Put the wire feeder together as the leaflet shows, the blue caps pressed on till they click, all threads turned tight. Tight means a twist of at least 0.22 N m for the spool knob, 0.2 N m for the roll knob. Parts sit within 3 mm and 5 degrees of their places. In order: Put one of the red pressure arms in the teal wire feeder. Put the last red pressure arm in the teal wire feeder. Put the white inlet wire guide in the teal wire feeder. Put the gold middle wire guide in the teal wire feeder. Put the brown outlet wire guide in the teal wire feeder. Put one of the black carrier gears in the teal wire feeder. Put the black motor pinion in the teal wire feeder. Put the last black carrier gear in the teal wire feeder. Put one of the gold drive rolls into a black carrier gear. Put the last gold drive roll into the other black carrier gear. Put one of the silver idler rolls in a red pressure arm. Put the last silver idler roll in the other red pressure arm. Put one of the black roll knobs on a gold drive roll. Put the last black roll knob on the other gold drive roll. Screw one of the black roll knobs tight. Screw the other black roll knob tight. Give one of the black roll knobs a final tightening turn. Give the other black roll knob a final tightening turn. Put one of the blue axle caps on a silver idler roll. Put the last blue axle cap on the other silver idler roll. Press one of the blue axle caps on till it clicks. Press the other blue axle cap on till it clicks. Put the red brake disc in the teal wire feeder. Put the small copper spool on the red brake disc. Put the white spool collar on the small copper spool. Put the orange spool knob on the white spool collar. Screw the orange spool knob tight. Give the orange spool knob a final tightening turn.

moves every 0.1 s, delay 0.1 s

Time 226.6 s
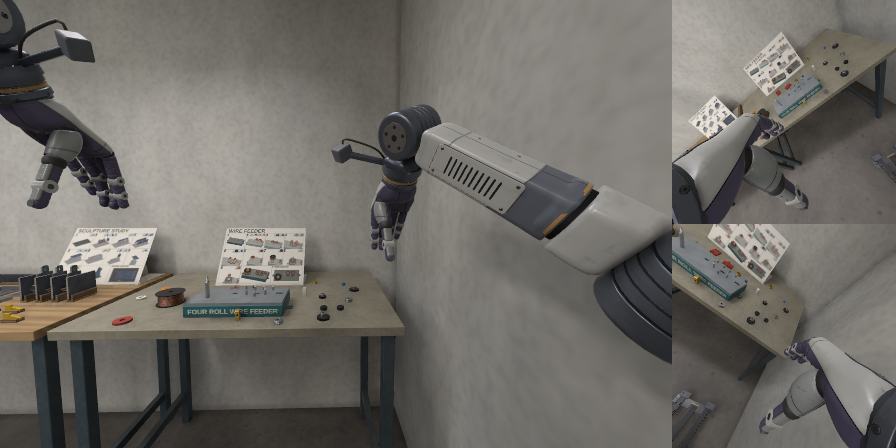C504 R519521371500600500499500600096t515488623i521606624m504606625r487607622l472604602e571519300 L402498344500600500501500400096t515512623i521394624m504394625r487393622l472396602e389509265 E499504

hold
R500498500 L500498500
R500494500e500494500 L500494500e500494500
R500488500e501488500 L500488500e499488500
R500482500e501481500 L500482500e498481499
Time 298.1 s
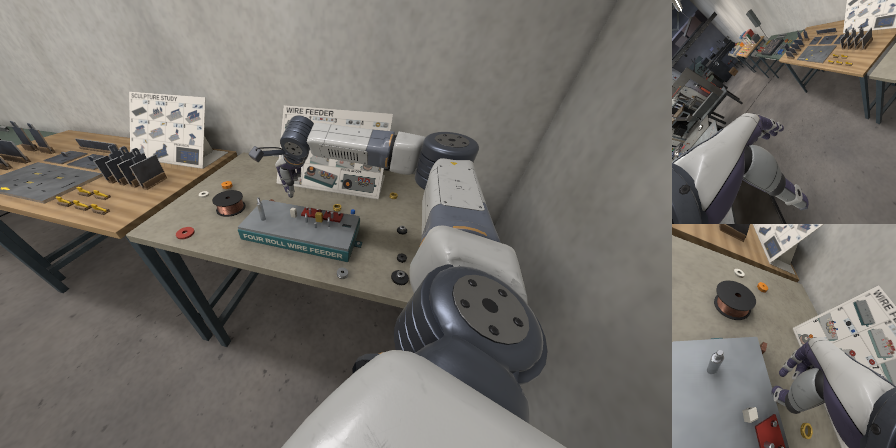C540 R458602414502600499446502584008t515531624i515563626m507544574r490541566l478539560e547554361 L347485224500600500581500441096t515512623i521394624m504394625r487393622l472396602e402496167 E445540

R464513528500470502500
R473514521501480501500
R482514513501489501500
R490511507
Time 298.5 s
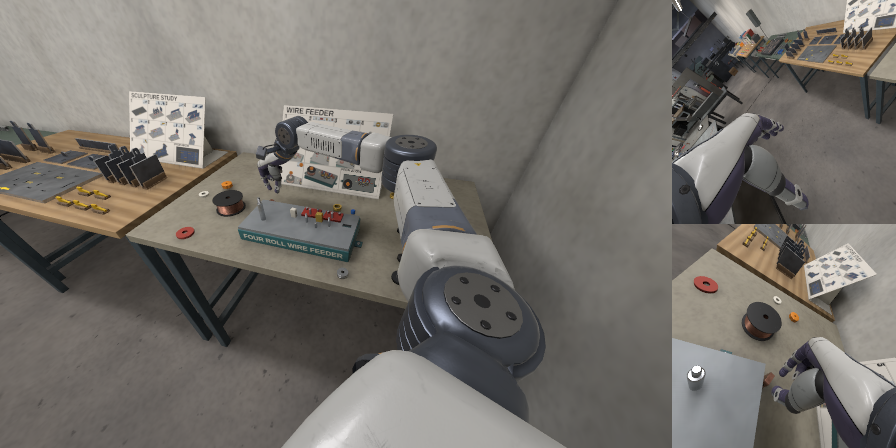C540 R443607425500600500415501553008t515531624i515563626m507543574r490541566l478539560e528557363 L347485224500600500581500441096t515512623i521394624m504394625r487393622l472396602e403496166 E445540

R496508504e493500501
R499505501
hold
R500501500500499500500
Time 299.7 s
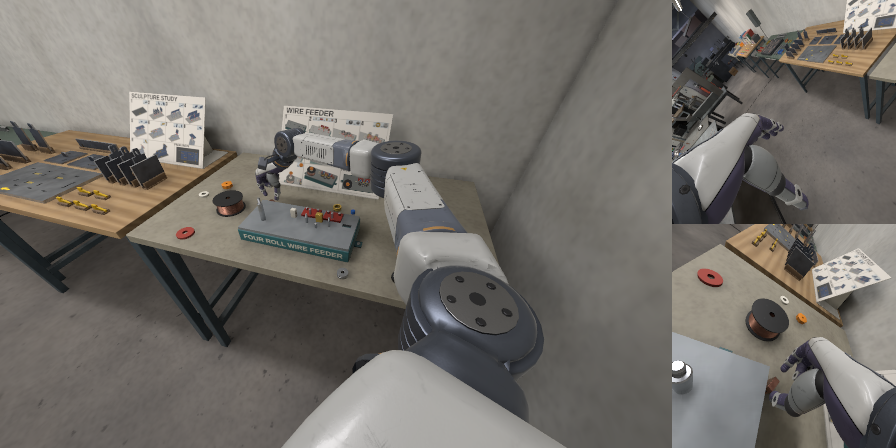C540 R441614426500600500414500551021t515522625i515572626m507543574r490541566l478539560e526559364 L347485224500600500581500441096t515512623i521394624m504394625r487393622l472396602e402496166 E445540

R500515500500499499500
R500513500
R499510500
R500506500
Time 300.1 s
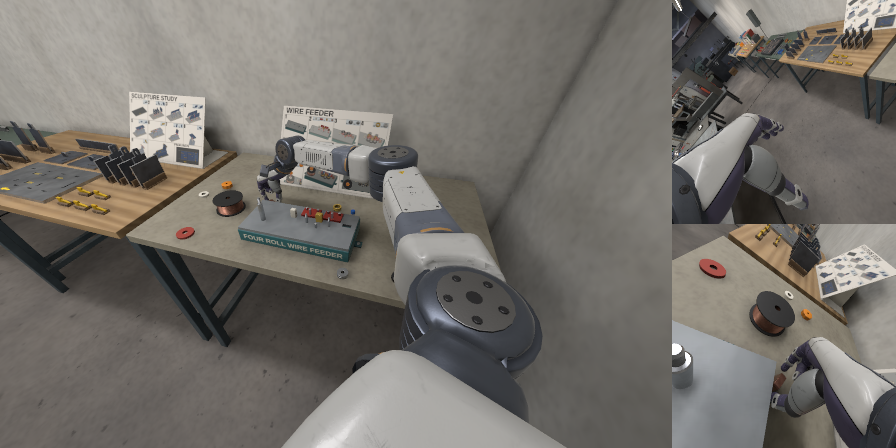C540 R441620426501600500413501550022t515521625i515573626m507543574r490541566l478539560e525561364 L347485224500600500581500441096t515512623i521394624m504394625r487393622l472396602e402496166 E445540

hold
hold
hold
Rt500508500i500494500
hold
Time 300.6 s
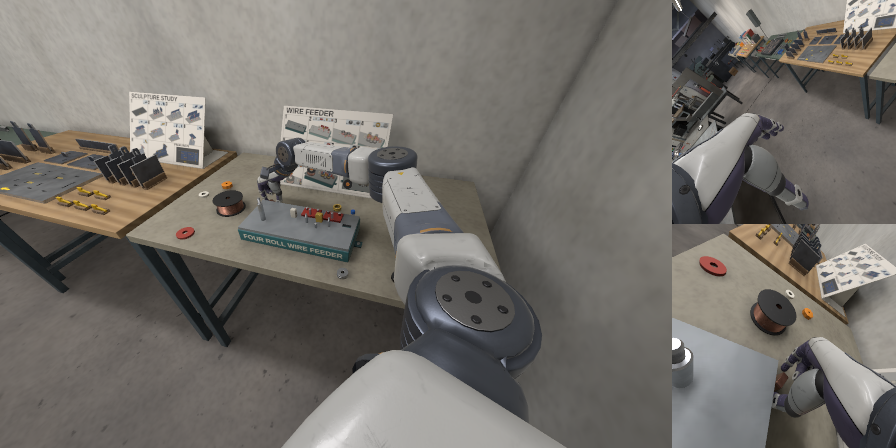C540 R441620426501600500413501550020t515522625i515572626m507543574r490541566l478539560e525562364 L347485224500600500581500441096t515512623i521394624m504394625r487393622l472396602e402496166 E445540

Rt500507500i500494500
Rt500506500i500494500
Rt500504499i500496499
Rt500509497i501491497m500500499r500500498l501501498
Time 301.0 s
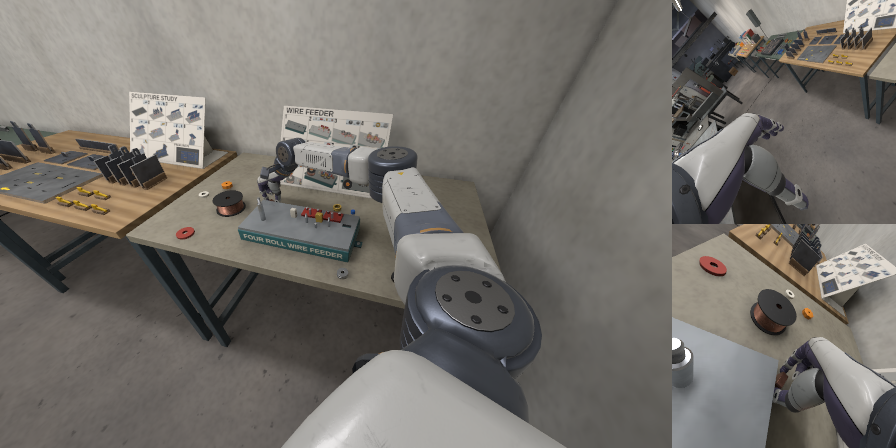C540 R441620426501600500413501550012t515528625i515567626m507543574r490541566l478539560e525562364 L347485224500600500581500441096t515512623i521394624m504394625r487393622l472396602e402496166 E445540

Rt501514495i502486495m500500497r500500497
Rt501515495i502486496l501500497
R500497500t502515496m500500497r500500497l501500498
R500486500m500500497r500500497l500500498
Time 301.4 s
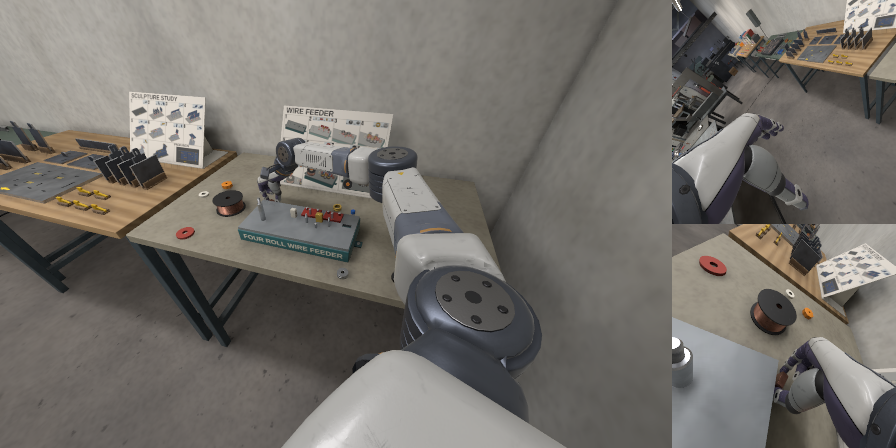C540 R441621426501600500413501550010t515529624i515566625m507543571r490541563l479539557e525562364 L347485224500600500581500441096t515512623i521394624m504394625r487393622l472396602e402496166 E445540

R502472499499499501500m500500497r500500497l500500498
R509455495497498501500m500500497r500500497l500500498
R520445489495496500500e521479499
R534446481494495500500i502486496m500500497r500501497l500501498
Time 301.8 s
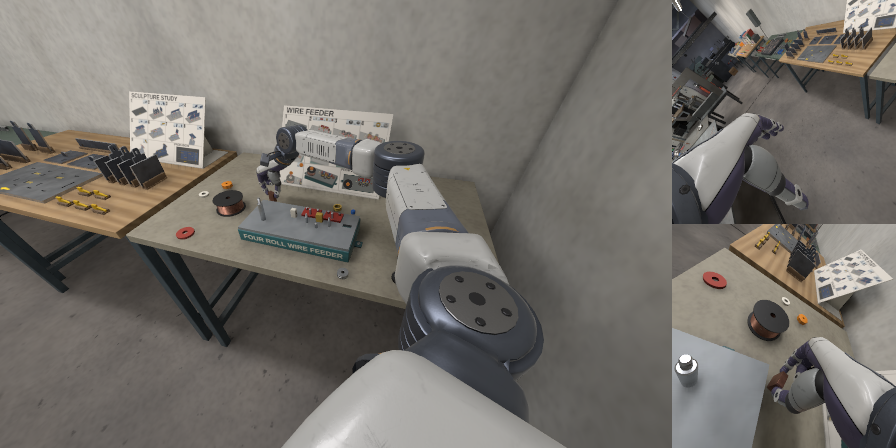C540 R443609425500600497412501548010t515530624i515566625m507544567r490540560l479540554e527559363 L347485224500600500581500441096t515512623i521394624m504394625r487393622l472396602e403496166 E446540

R546456474493494499500
R556471469492494499500m500500497r500501498l500501498
R559482467492493499500
R562494466492493499500
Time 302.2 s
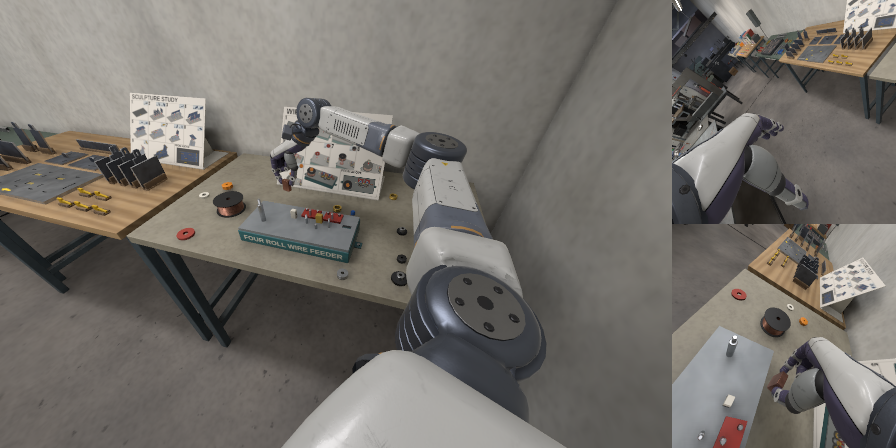C540 R464593413502599488409506540010t515530624i515566625m507544564r490541557l478541552e549554360 L347486224500600500581500441096t515512623i521394624m504394625r487393622l472396602e402496165 E445540

R563501465491493499500m500502499r500501499l500501499
R563509464491494499500
R561514465492494499500e550508472
R555519468494495499500e543508472
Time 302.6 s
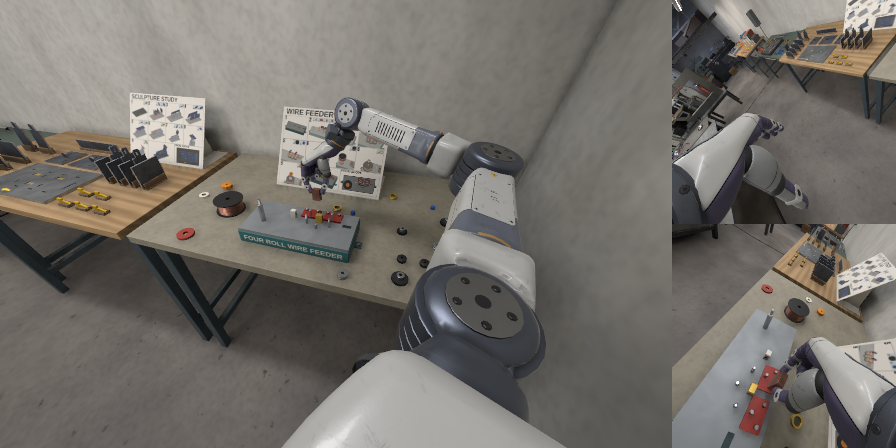C540 R488595399504597478406511531011t515530624i515566625m507545563r490542556l478542551e570556350 L347486224500600500581500441096t515512623i521394624m504394625r487393622l472396602e402496166 E445540

R547521473495496499500e536509474 Le501502503
R534520480496497499500
R522517487497498499500
R512514493
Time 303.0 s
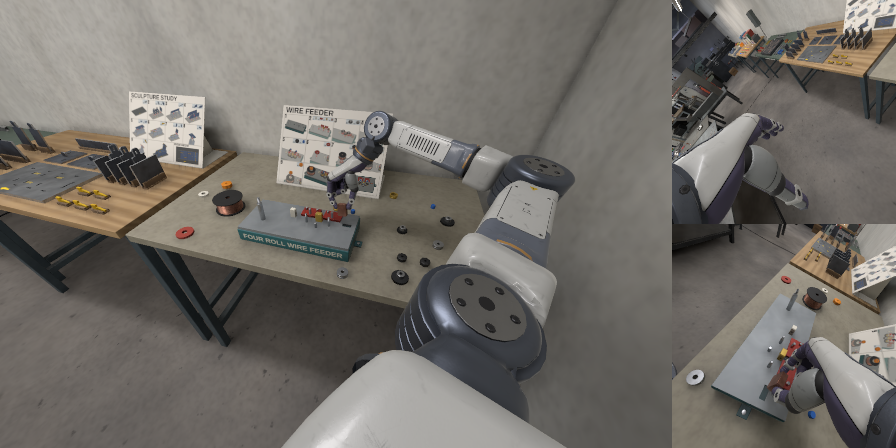C540 R503601390506596474405513527011t515530624i515566625m507545563r490542556l478542551e581558342 L347485224500600500581500441096t515512623i521394624m504394625r487393622l472396602e402496167 E445540

R505510497
hold
R500502500
hold
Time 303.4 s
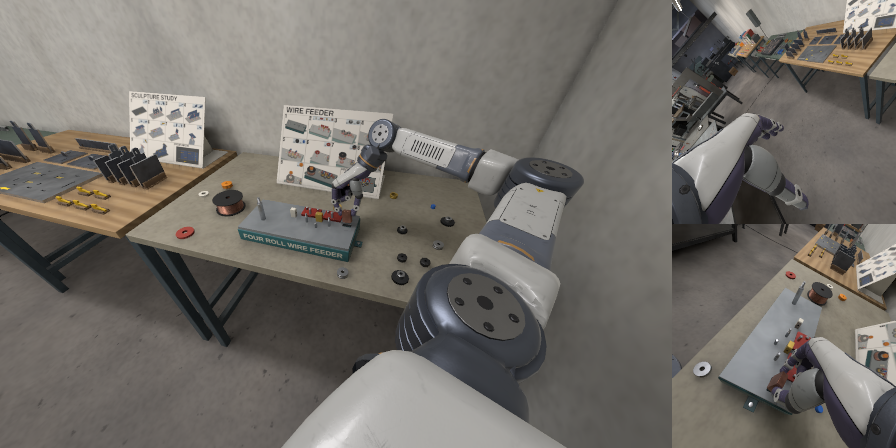C540 R504604389506596473405514526011t515530624i515566625m507545563r490542556l478542551e582558341 L347485224500600500581500441096t515512623i521394624m504394625r487393622l472396602e402496167 E445540

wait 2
R500499500500498501500
R501499500499493503500
R501499500498490504500
R501500501497488504500
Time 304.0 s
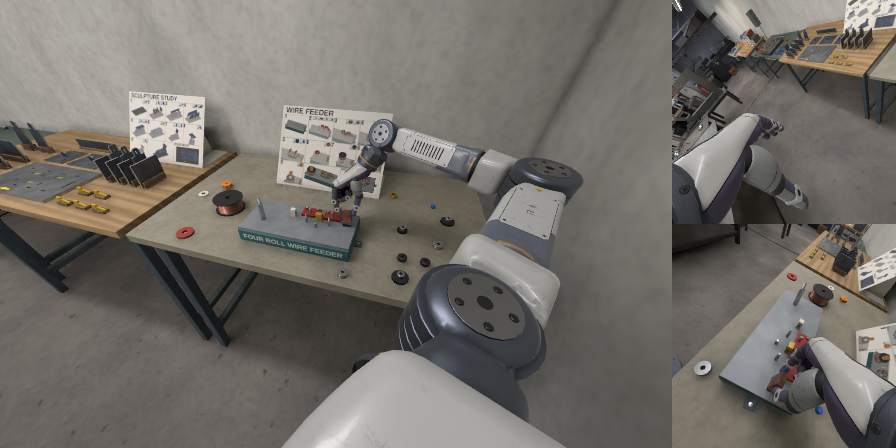C540 R504604389506596472403512521011t515530624i515566625m507545563r490542556l478542551e581558341 L347485224500600500581500441096t515512623i521394624m504394625r487393622l472396602e402496167 E445540

R501501500498490503500
R500503500499495502500t503514496r499501499
R500505500
R500506500
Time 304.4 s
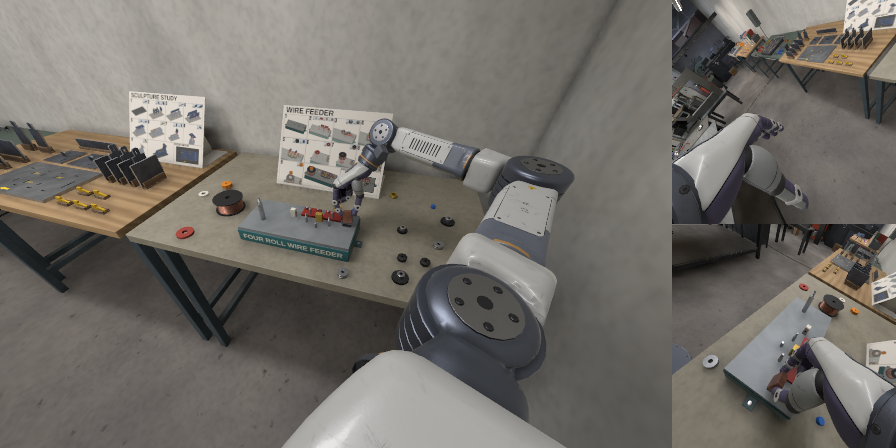C540 R505604389505596471401509510011t515530624i515566625m507545563r490542556l478542551e580558342 L347485224500600500581500441096t515512623i521394624m504394625r487393622l472396602e402496166 E446540

R500506500
R500505500
R500504500
R500503501
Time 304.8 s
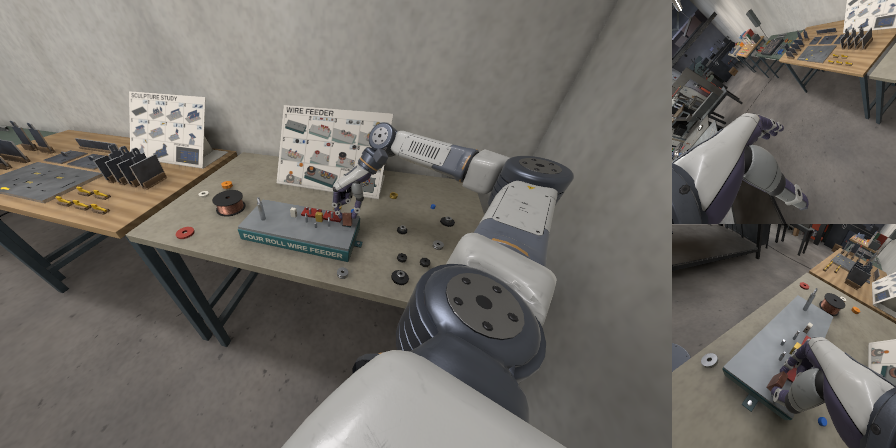C540 R505607389505595471401509511011t516529624i515566625m507545563r490543556l478542551e580558343 L347485224500600500581500441096t515512623i521394624m504394625r487393622l472396602e402496167 E445540

R498502502
R497501504
R498500503503500501500
R500499498510500503500
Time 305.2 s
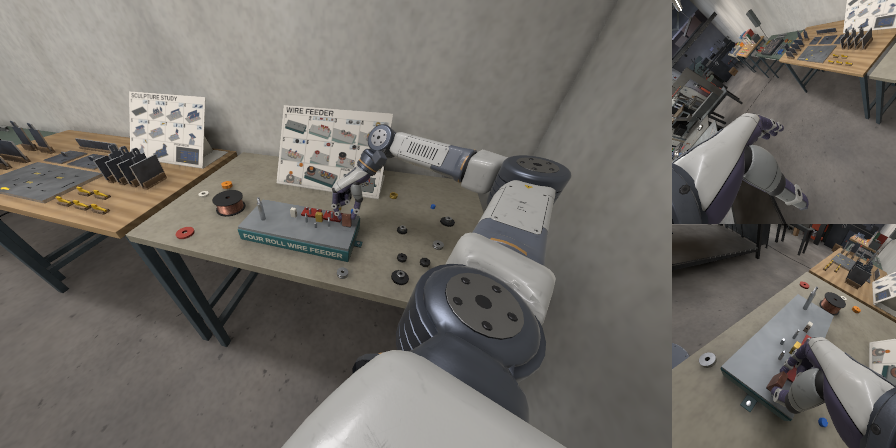C540 R504608390505596471401508511011t516529624i515566625m507545563r490543556l478542551e579558343 L347485224500600500581500441096t515512623i521394624m504394625r487393622l472396602e402496167 E445540

R502499493516500504500
R502500491519500504500
R502501492515500504500
R501502494510500503500e513504485
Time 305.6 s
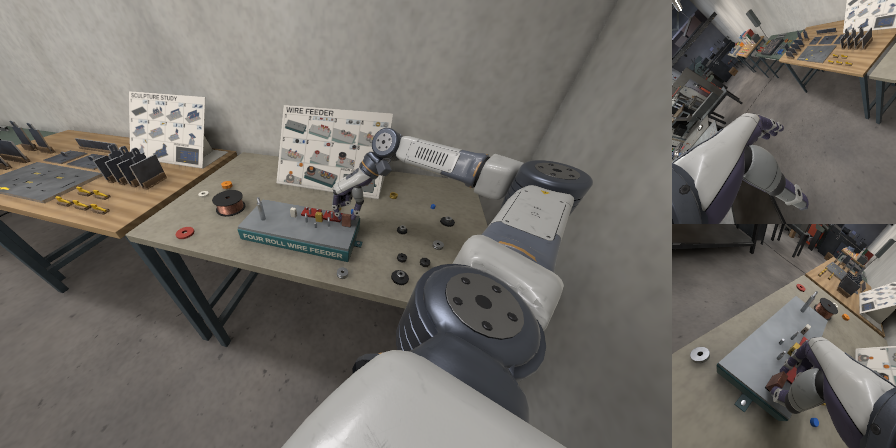C540 R504608389501600491401502512011t516529624i515566625m507545563r490543556l478542551e587558336 L347485224500600500581500441096t515512623i521394624m504394625r487393622l472396602e402496167 E445540

R501503497e507504492
R500504499e502504497
R501504500500500500500e501502499
hold
